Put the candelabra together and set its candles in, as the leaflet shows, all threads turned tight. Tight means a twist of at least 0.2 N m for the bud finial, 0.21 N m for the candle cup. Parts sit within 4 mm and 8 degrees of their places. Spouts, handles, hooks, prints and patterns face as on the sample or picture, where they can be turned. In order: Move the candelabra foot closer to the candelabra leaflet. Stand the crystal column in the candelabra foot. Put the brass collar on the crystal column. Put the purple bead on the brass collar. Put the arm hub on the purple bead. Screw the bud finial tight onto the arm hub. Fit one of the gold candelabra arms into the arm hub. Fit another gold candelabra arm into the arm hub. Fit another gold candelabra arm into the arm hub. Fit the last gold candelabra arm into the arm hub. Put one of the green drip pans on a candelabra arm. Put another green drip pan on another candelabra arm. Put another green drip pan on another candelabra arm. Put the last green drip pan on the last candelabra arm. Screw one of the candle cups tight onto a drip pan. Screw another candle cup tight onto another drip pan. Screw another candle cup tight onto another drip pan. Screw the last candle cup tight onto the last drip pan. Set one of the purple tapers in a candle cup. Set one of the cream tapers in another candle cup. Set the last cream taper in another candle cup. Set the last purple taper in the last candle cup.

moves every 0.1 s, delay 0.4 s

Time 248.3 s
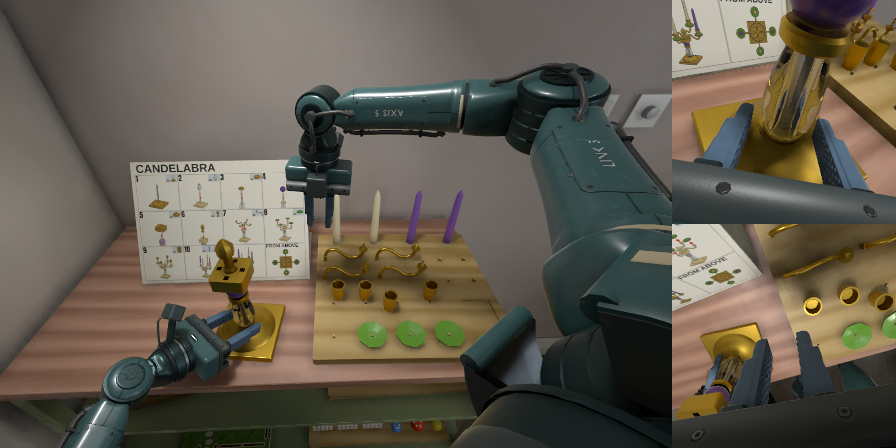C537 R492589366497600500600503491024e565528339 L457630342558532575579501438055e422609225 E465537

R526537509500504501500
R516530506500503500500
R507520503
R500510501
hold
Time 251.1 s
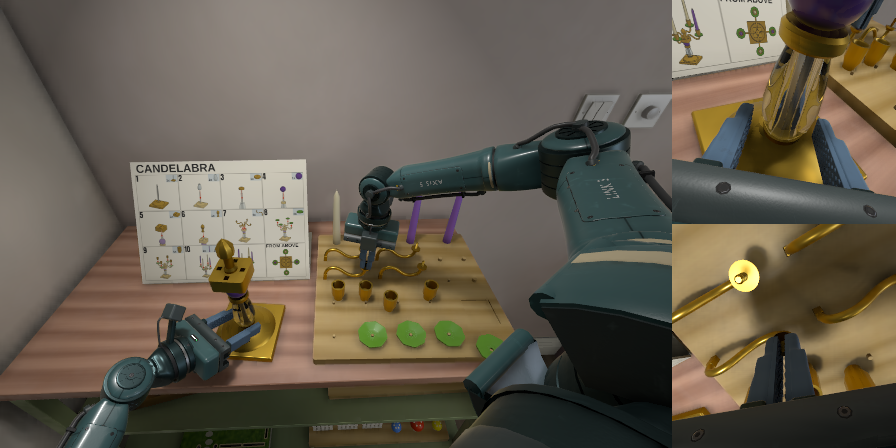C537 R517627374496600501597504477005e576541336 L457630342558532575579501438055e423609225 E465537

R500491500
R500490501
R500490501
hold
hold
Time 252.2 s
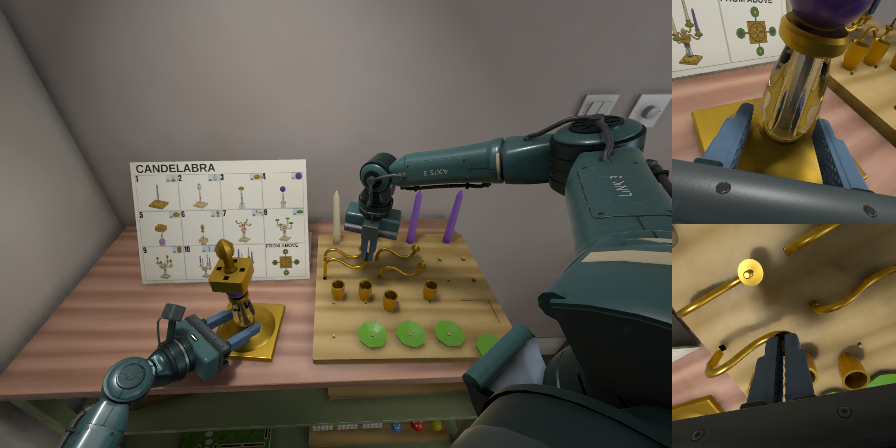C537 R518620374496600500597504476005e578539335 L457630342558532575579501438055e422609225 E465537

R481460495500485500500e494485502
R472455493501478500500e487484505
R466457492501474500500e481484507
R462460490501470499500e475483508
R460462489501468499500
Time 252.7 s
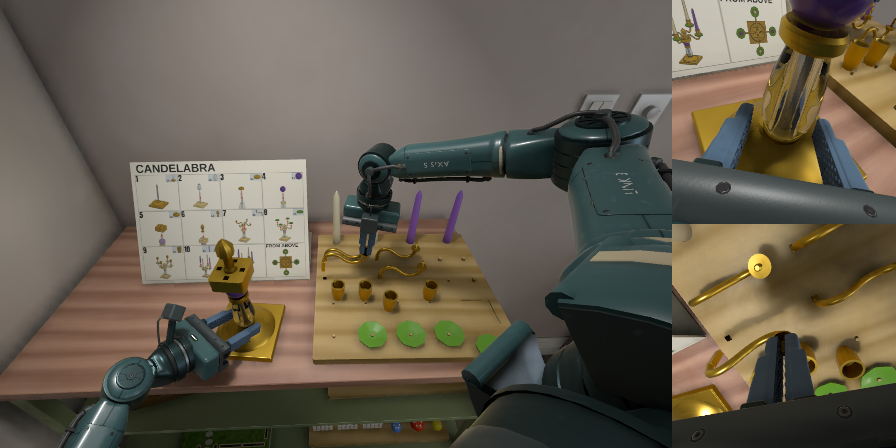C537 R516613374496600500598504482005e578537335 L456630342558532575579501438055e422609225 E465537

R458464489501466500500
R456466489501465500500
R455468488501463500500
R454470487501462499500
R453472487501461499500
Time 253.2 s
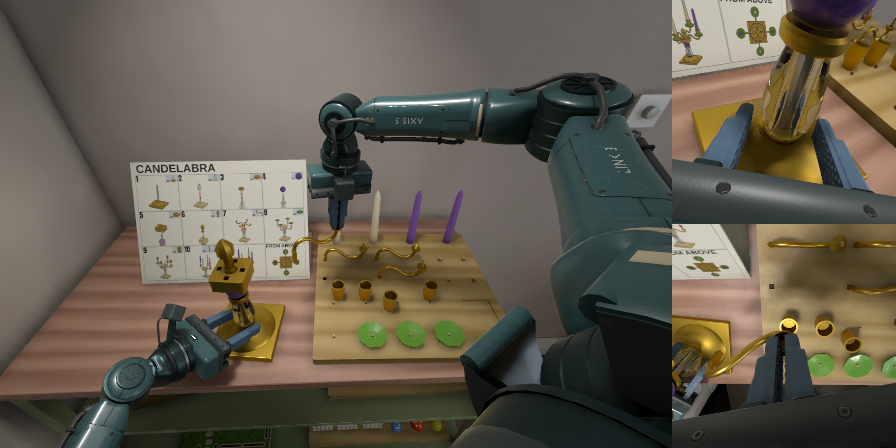C537 R500593370497600500597503525005e567528338 L457630342558532575579501438055e422609225 E465537

R452474486501460500500
R451476486501458500500e453487495
R450477486501457500500
R450479486501456500500
R449482484501455500500
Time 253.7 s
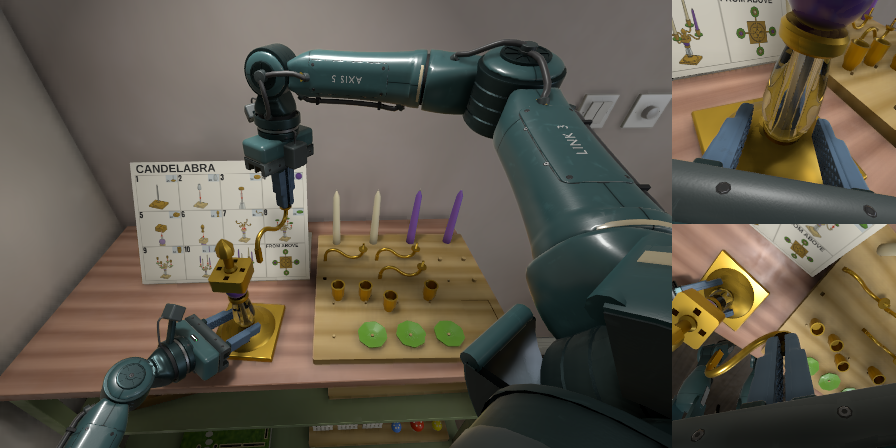C537 R474574362498600500554501584005e547521341 L457630342558532575579501438055e422609225 E465537

R449487484501453500500
R448491483500450499500
R450502482500448499500
R454513481500448500500
R471530486500459500500
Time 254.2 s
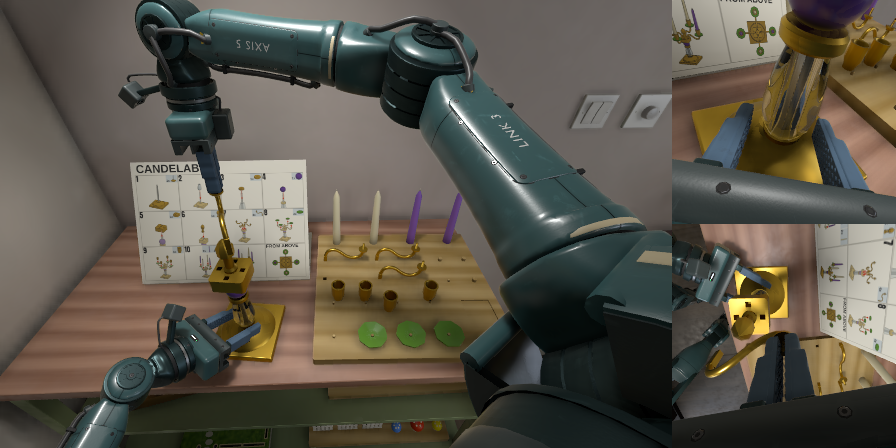C537 R448562354499600500478500598005e520517336 L457630342558532575579501438055e422609225 E465537

R488540491500472500500
R501536496500485501500
R505523499500494501500
R504510500
hold
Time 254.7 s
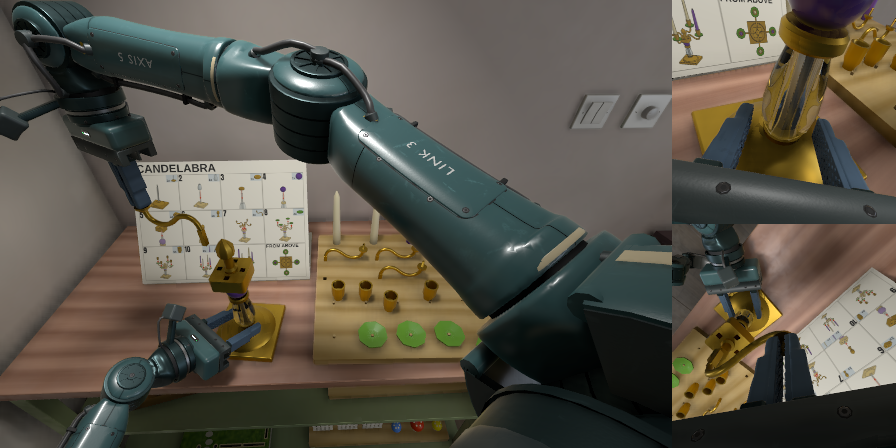C537 R424566344501600499411501545005e495522323 L457630342558532575579501438055e423609225 E465537

hold
R501505501500501499500
R500510500500501498500
R499512500
R498510501
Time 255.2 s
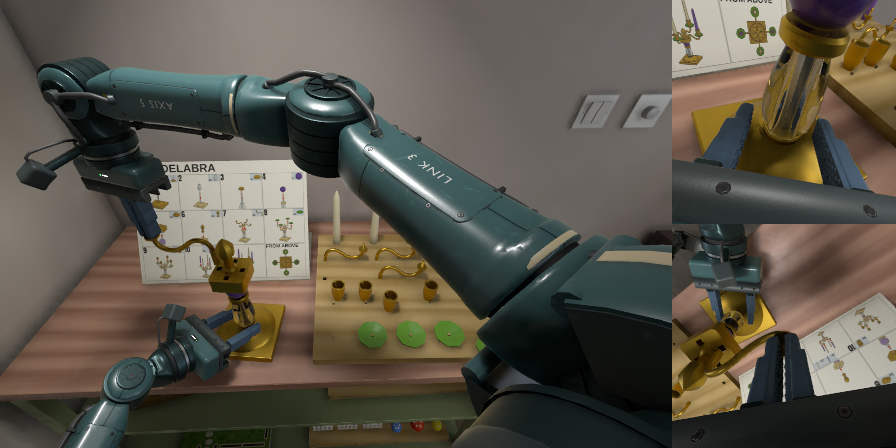C537 R425577343500600500405500532005e498527327 L457630342558532575579501438055e423609225 E465537

R499508501
R500508500
R501507500
R501507501
R501507501
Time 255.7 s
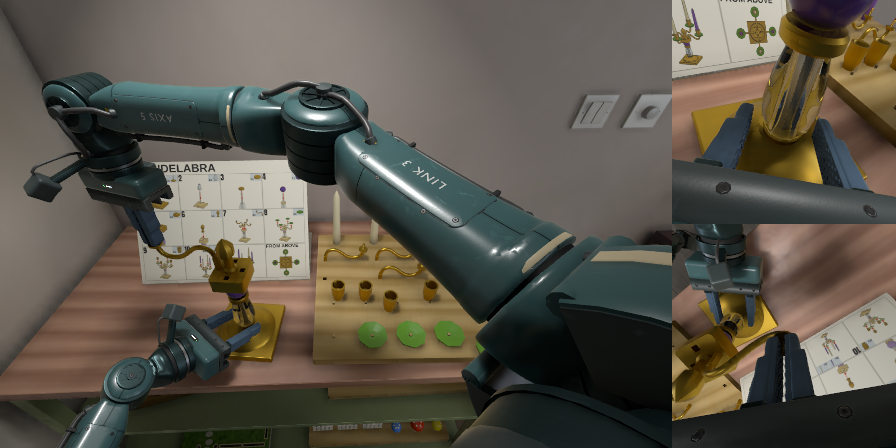C537 R425581343502600500406502533005e496529326 L457630342558532575579501438055e423609225 E465537

R501507501
hold
R501502500
hold
hold
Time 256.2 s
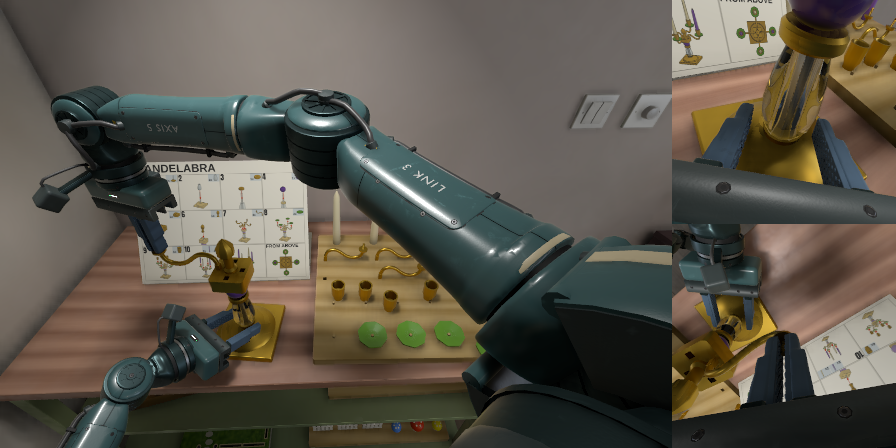C537 R425585343501600500406501533005e497531327 L457630342558532575579501438055e423609225 E465537

R501501501500500500512
hold
hold
hold
R499499500
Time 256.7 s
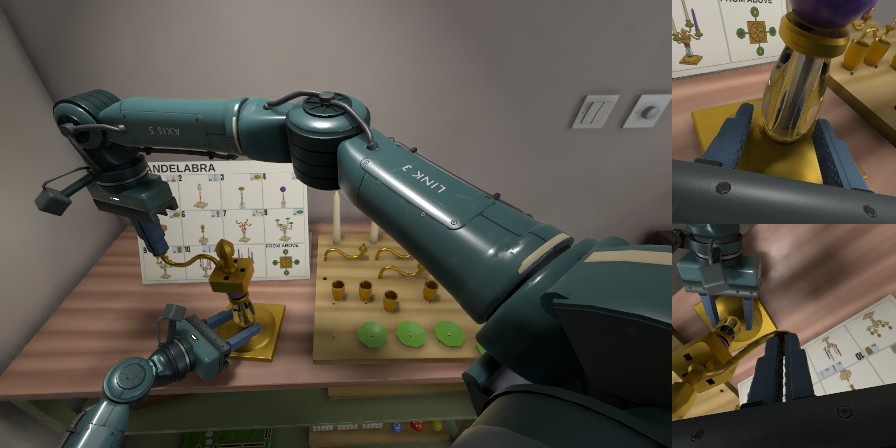C537 R425586343501600500406501533006e497531327 L457630342558532575579501438055e423609225 E465537

R500494503
R503487507500502499500
R510480514500508499500
R517477519500515500507
R527484523500525501500
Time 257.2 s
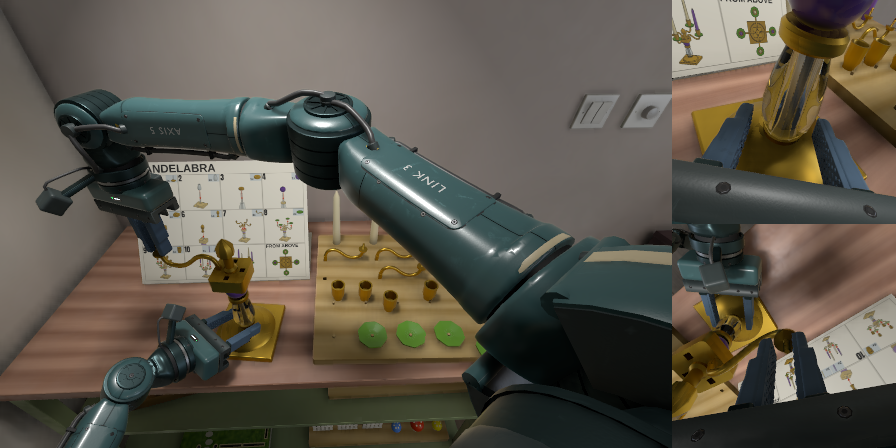C537 R425585343501600500406501533017e498531328 L457630342558532575579501438055e422609225 E465537

R534494523500534500500
R536502522500539500500e536494517
R535505519500539500500
R535507518500539500500
R535509518500539500500
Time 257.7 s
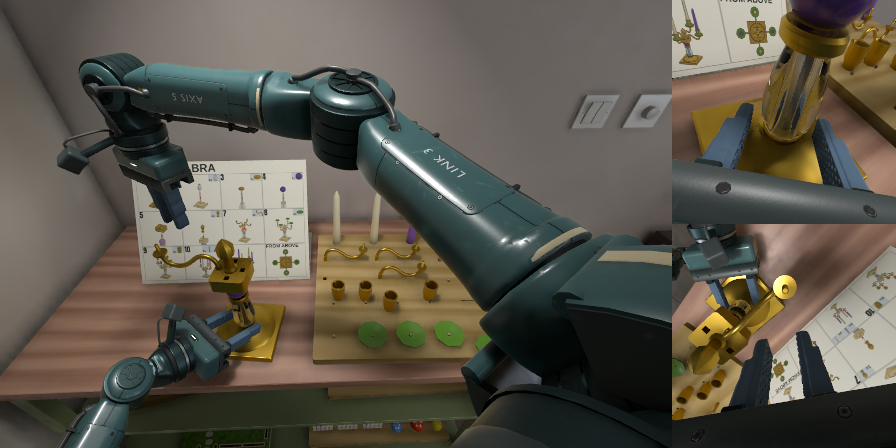C537 R434577352501600500419501558024e503527331 L457630342558532575579501438055e423609225 E465537

R535510518500539500500
R535511517500539500500
R535512517500539501500
R534512517500539501500
R534513516499539500500
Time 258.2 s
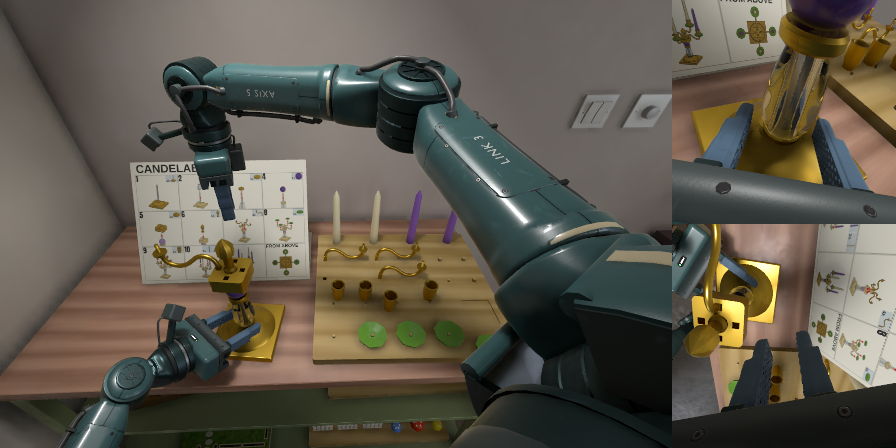C537 R453580361501600500477500597024e522525339 L457630342558532575579501438055e422609225 E465537

R534514516499539501500e529503502
R534515516499539501500e530502500
R534514516499538501500
R534515516499538500500
R534517516499539500500
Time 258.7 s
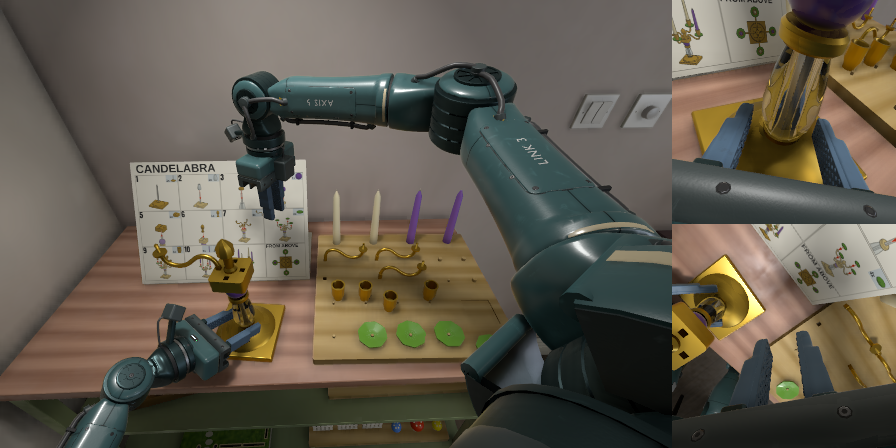C537 R471586370499600500546501589024e539527342 L457630342558532575579501438055e422609225 E465537

R534518515498539500500
R533518515498539501500
R533519516499539500500
R534521515499539500500
R534523515499539500500e517505496
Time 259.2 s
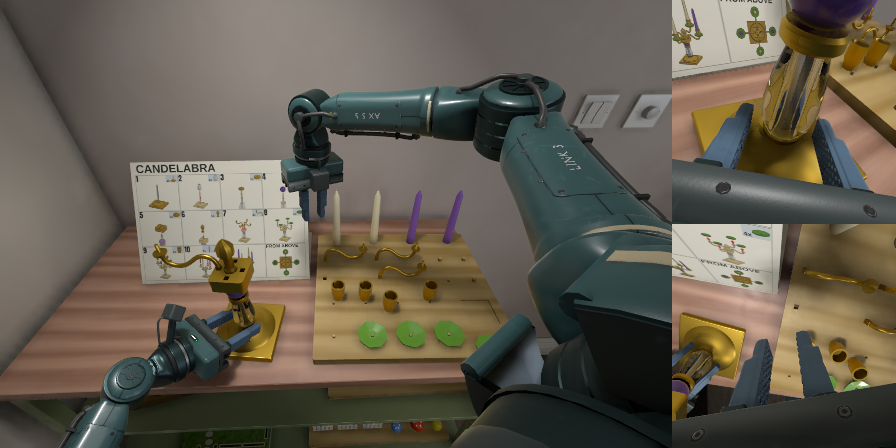C537 R490594378498600500593502537024e554530342 L457630342558532575579501438055e422609225 E465537

R533525515498538500500
R531528514498536500500
R528531513499533500500
R519526509499522500500
R508519504500511500500
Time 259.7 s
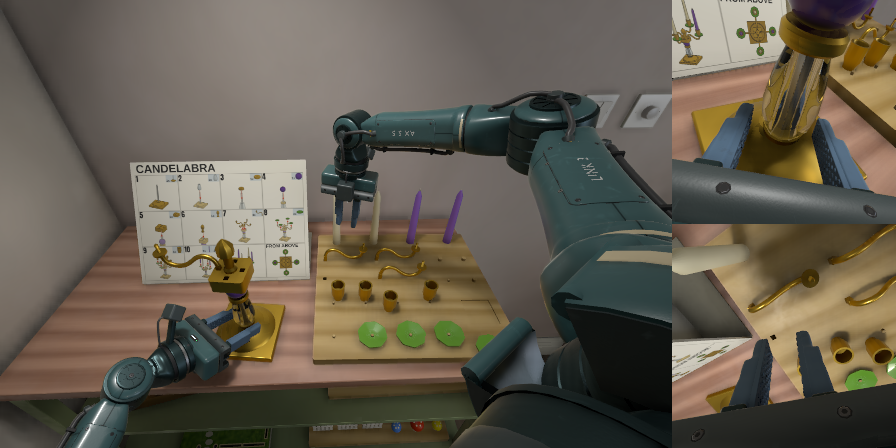C537 R507605386497600500594503467024e565534340 L457630342558532575579501438055e422609225 E465537

R502510502
hold
hold
hold
R499505500
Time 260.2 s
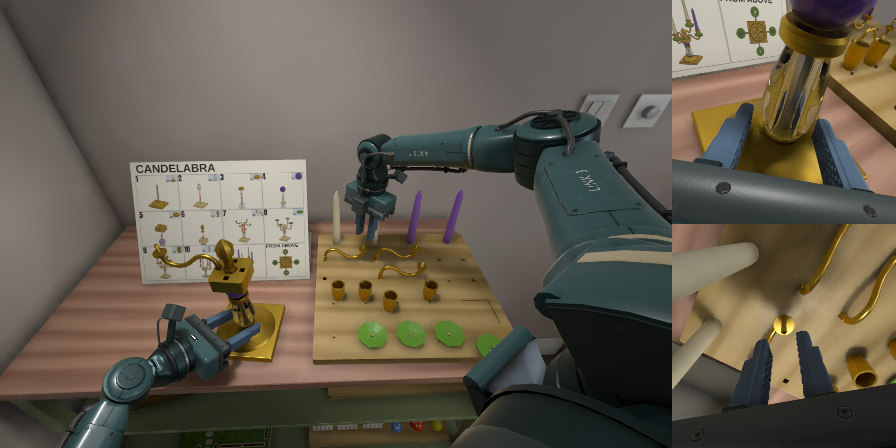C537 R517618390496600499572503431024e568539339 L457630342558532575579501438055e422609225 E465537

R498511500
R499517500
R499519501
R499517500
R499513500499500501500
hold
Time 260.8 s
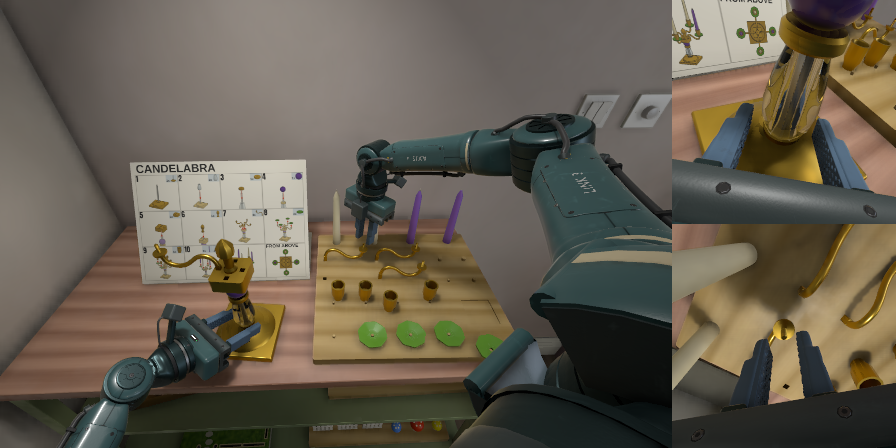C537 R517621390496600500573503431024e568540340 L457630342558532575579501438055e422609225 E465537

R500503501500500500500
hold
R499500500500500500477
hold
hold
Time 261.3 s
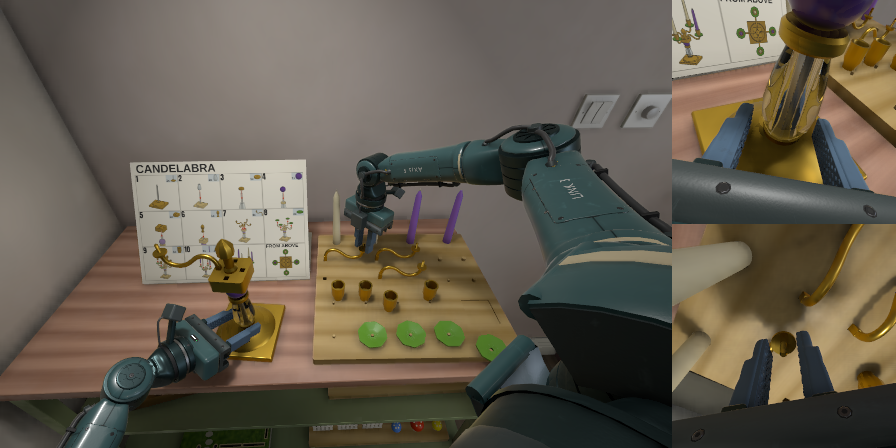C537 R517627390495600499573502431024e566543340 L457630342558532575579501438055e422609225 E465537

R500501501
hold
hold
R500500501
R500498501
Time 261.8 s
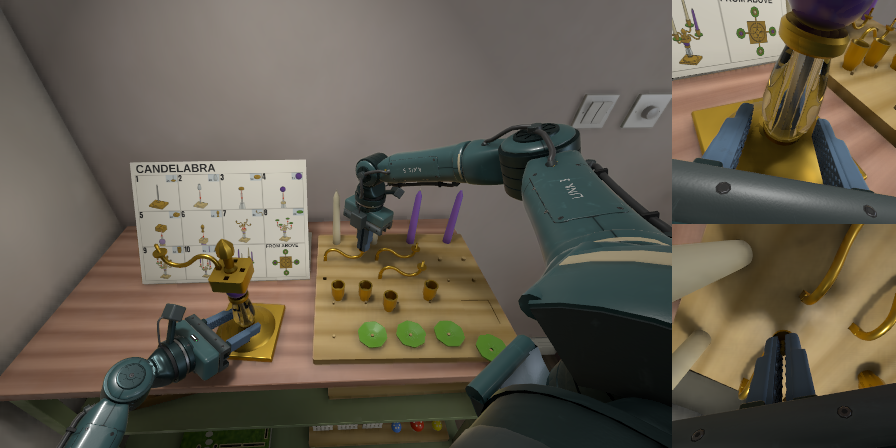C537 R517627390496600499573503431005e566543340 L457630342558532575579501438055e422609225 E465537

R500495501
R500493500
R500491500
R500491501
R500491501
R500490500
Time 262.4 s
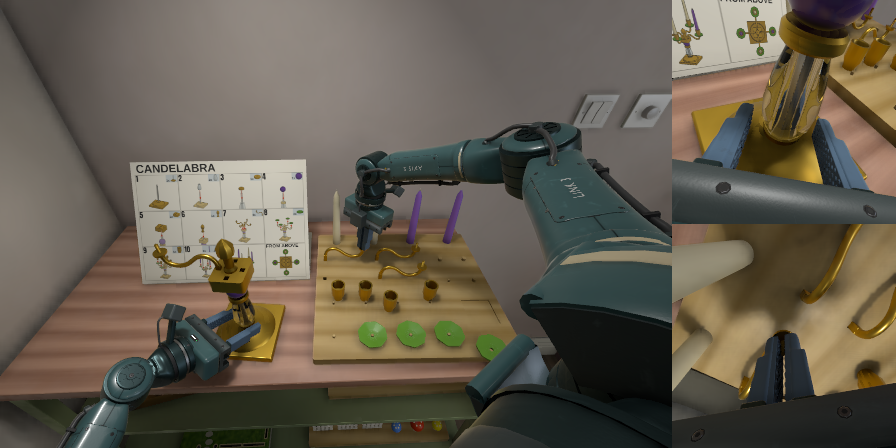C537 R517626390496600499573502431005e566543340 L457630342558532575579501438055e422609225 E465537

R499492500
R499496501
hold
hold
hold
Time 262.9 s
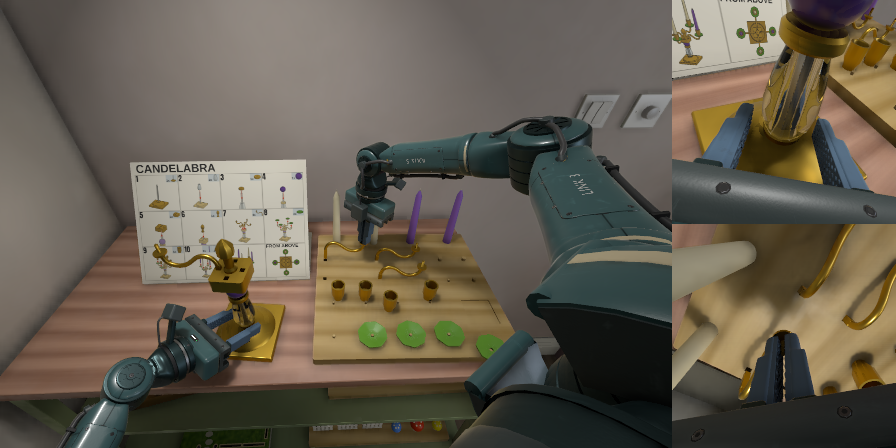C537 R517621390496600499573503431005e567541340 L457630342558532575579501438055e422609225 E465537

hold
hold
R500501500
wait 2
R500500500
hold
R499499500
R498493500500499500500
R495484499500497500500
R487473497501491500500
R479465494501486500500
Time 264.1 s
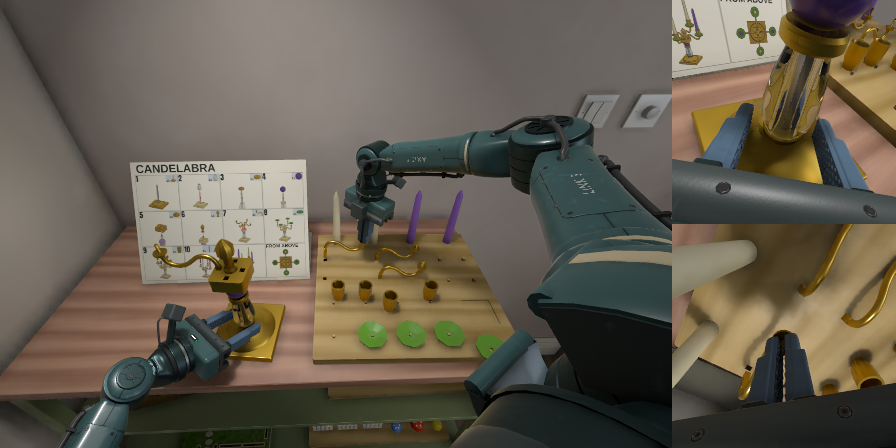C537 R517620390496600499573502431005e568541340 L457630342558532575579501438055e422609225 E465537

R474463491500482499500e488483503
R472467491500481499500
R472471491501481499500
R472474491501481500500
R471475491500480500500
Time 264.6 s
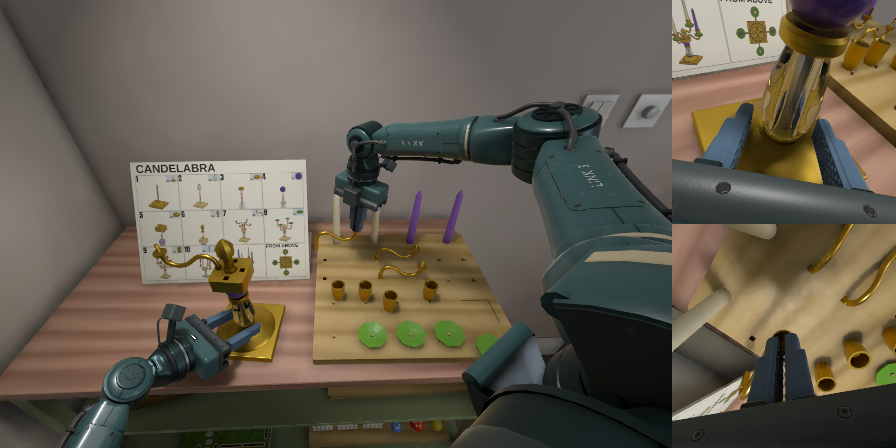C537 R510608388496600500582503443005e567537340 L457630342558532575579501438055e422609225 E465537

R471476491500480500500
R472477491500480499500
R472479491500481499500
R471480491500481500500
R471481491501481500500
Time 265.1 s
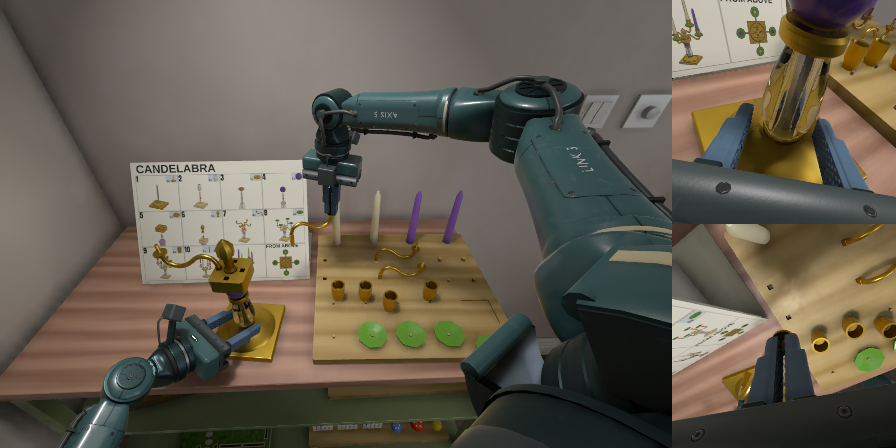C537 R495593383498600499597502476005e559530341 L457630342558532575579501438055e423609225 E465537

R472482491501480500500
R472483491500480500500
R472485491500481499500
R471486491500481499500
R471488491500480499500
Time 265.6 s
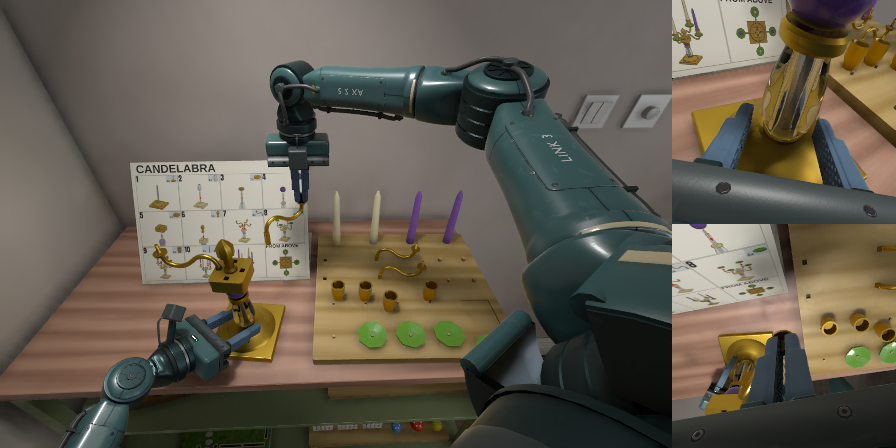C537 R482583378499600500600501508005e547526342 L457630342558532575579501438055e423609225 E465537

R472491491500480500500
R473497491500481500500e474496495
R475502492500483500500
R482508495500488500500
R491512498500494500500
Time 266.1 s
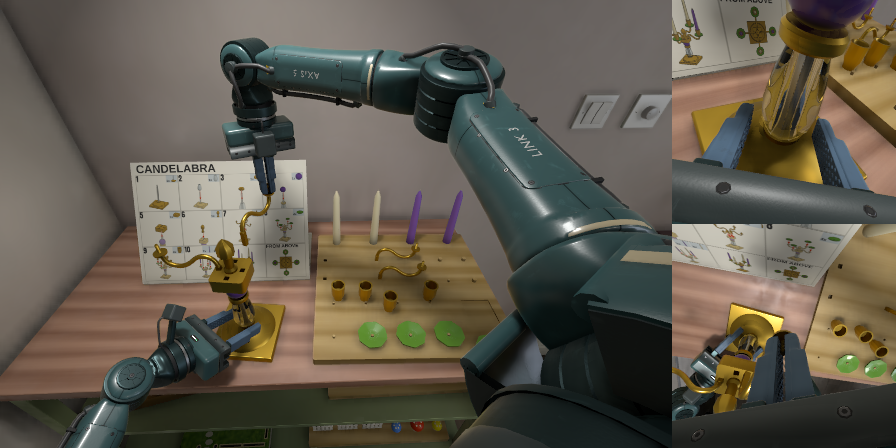C537 R465574373501600500588499547005e533523341 L457630342558532575579501438055e423609225 E465537

R497509500499498500500
hold
R499500500500500500500
hold
R500501501
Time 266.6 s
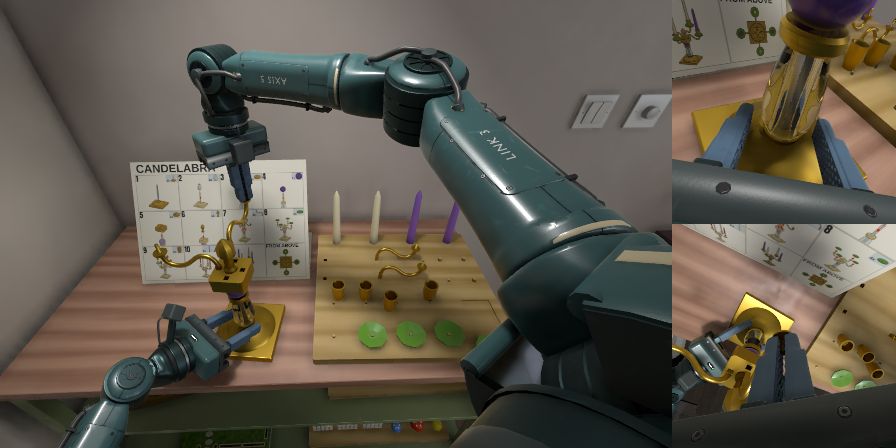C537 R456577369501600500576499565005e524523339 L457630342558532575579501438055e422609225 E465537

R500505501
R500509501
R500510502
R501509502
R501509502
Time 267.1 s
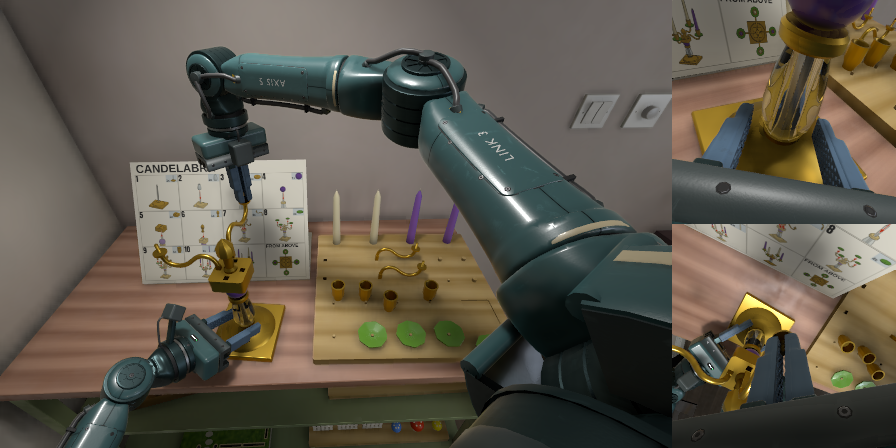C537 R456577369501600500575499566005e523524339 L457630342558532575579501438055e422609225 E465537

R500509501
R500507501
R500507500
R500507500
R500507500
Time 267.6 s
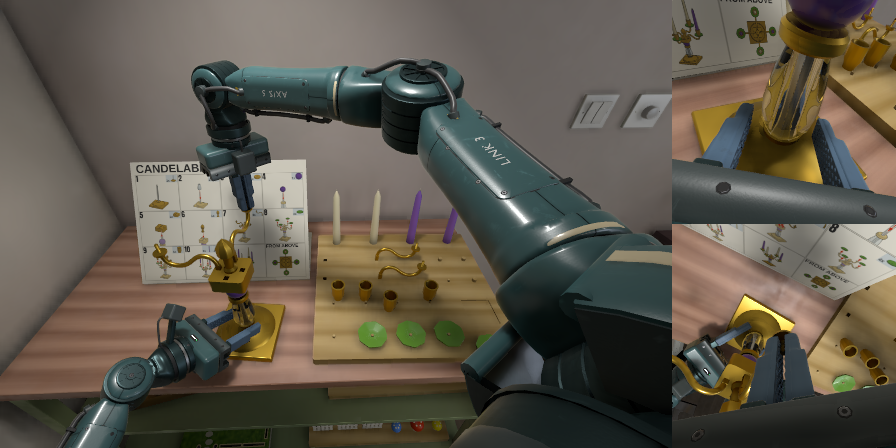C537 R456582370501600499575500566005e523526339 L457630342558532575579501438055e422609225 E465537

R500505500
hold
hold
R499501500500499499512
hold
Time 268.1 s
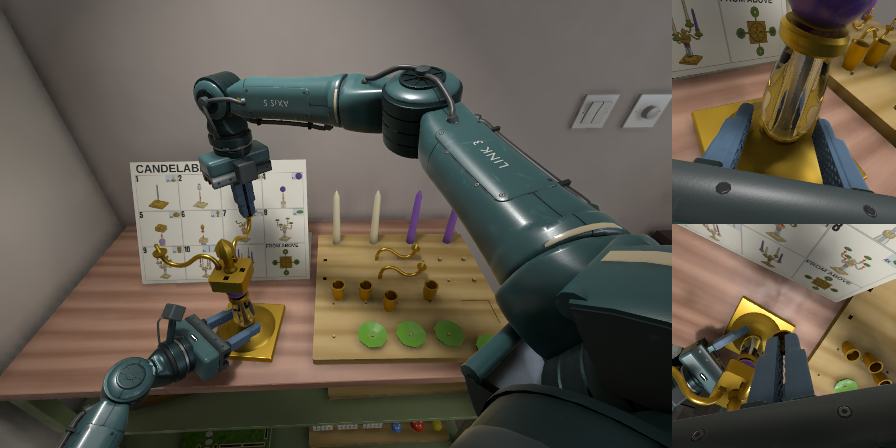C537 R456586369501600500576499566005e524527340 L457630342558532575579501438055e422609225 E465537

hold
R500500501
R501496500
R504491497
R511484494500499501500
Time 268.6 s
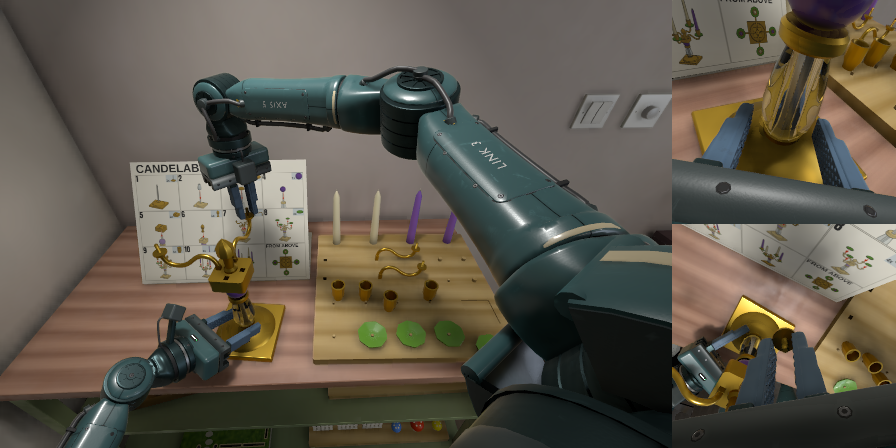C537 R456586369502600499575499566017e523528339 L457630342558532575579501438055e423609225 E465537

R521478492500497501500
R532482493500492501508
R544497497500487501500
R551511502500483500500
R552518505500482501500
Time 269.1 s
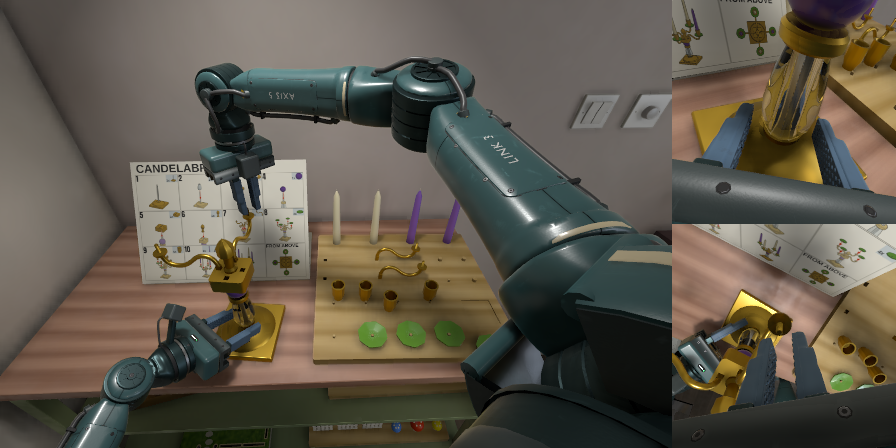C537 R458582368502600500575499567017e527526340 L457630342558532575579501438055e423609225 E465537

R550523506500482501500
R549526506500483501500
R547528507500483500500e540512492
R546530508500483500500
R544531508500483501500
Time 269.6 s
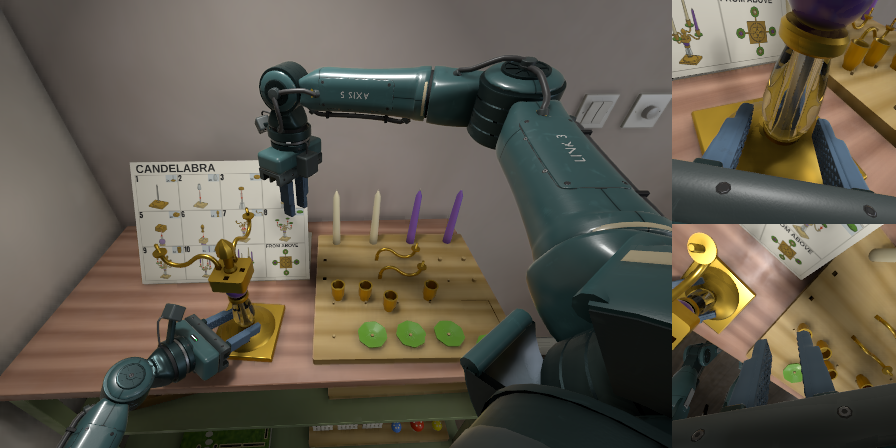C537 R483583367499600501554500584025e551526341 L457630342558532575579501438055e422609225 E465537

R544533507501484501500
R542535507501484501500
R540537507500485501500
R536538507500486501500
R531540507501488500500
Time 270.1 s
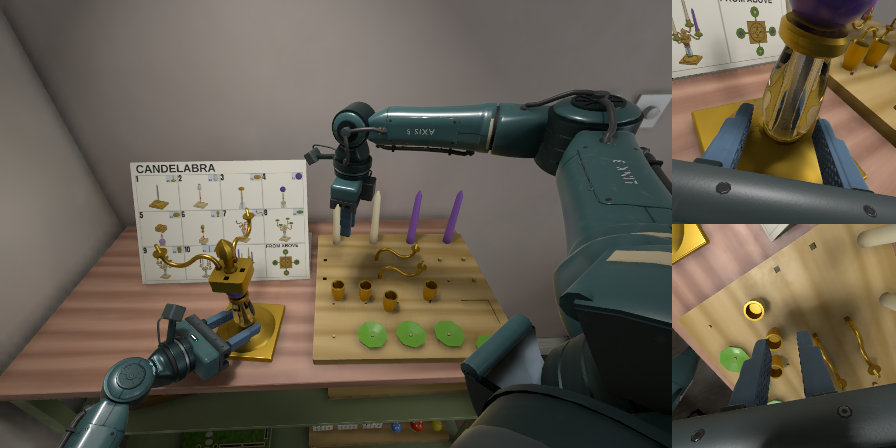C537 R508598371497600500525501597025e573534337 L457630342558532575579501438055e422609225 E465537

R522536505501491500500
R511527503500495500500
R504515502
R500506501
hold
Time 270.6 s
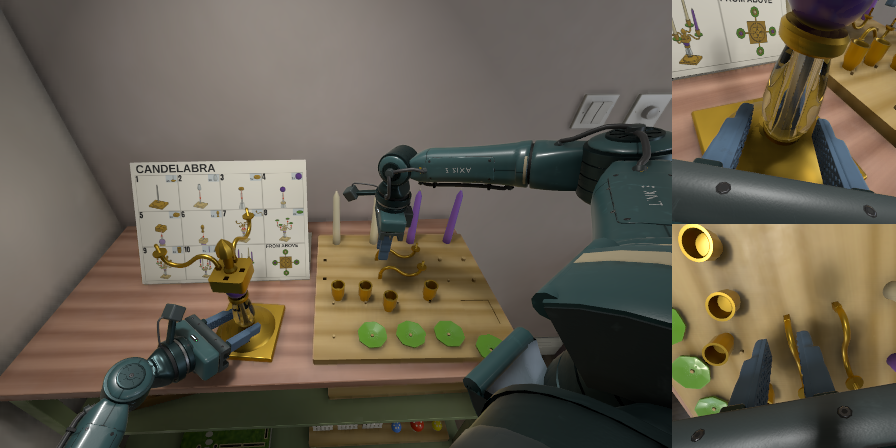C537 R527618374496600500500500600025e586541331 L457630342558532575579501438055e422609225 E465537

hold
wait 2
R500506501
R500512501501500501500
R499518500e495501504
R499520500
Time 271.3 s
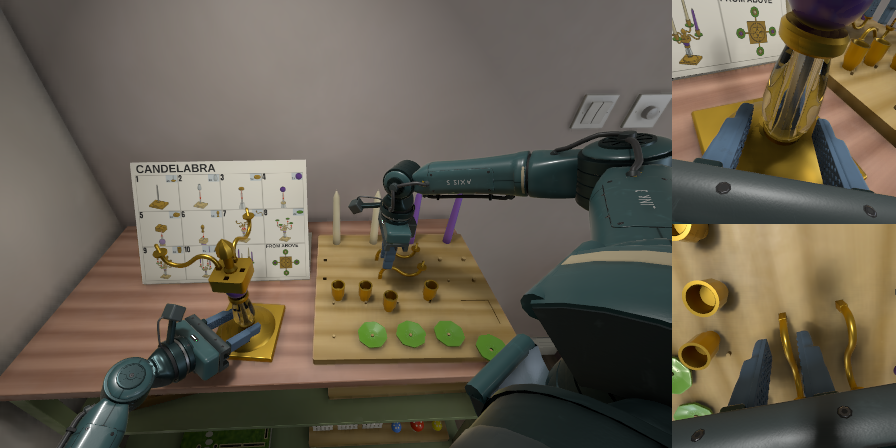C537 R529624375496600500498500600025e586543331 L457630342558532575579501438055e422609225 E465537

R498518501
R500515500
R500509500
hold
hold
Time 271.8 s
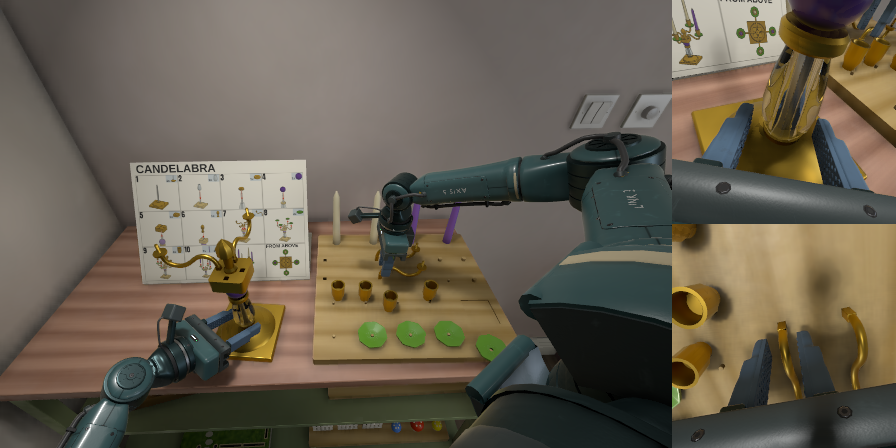C537 R529631375495600501498499600025e584544332 L457630342558532575579501438055e423609225 E465537

R500500501500500500476
hold
hold
hold
hold
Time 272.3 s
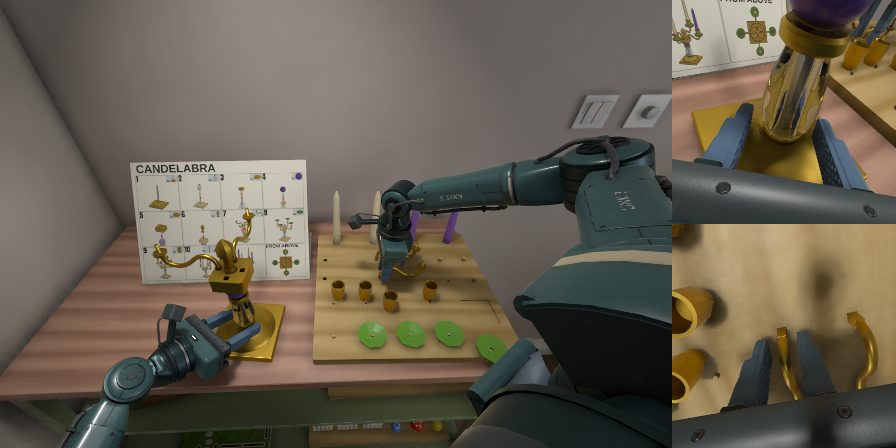C537 R528634375495600501498499600024e583545333 L457630342558532575579501438055e422609225 E465537

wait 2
R500499500
R500496500
R500493501
R500492501
R499492500
R499491500
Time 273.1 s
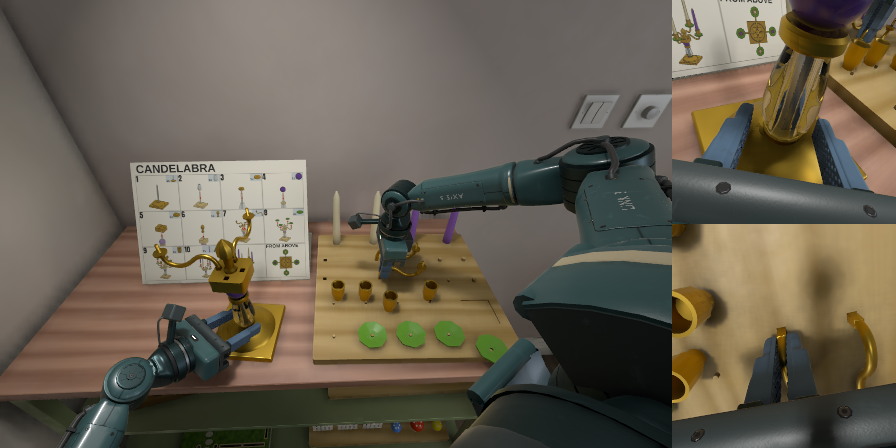C537 R528634375495600501497499600007e583545333 L457630342558532575579501438055e423609225 E465537

R500490501
R500491501
R500495500
hold
R500500501
